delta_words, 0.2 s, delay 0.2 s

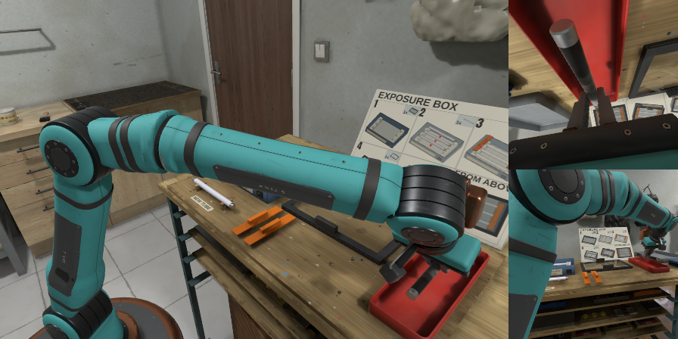R 303 417 414, 44 82 37, -65 0 76, 15. Base. Camera 498, -3 46 89, 100 6 0

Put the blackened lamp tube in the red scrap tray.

R right 2 down 37 away 3 tipaway 1 cw 1 tipright 1 close 15 B500500500
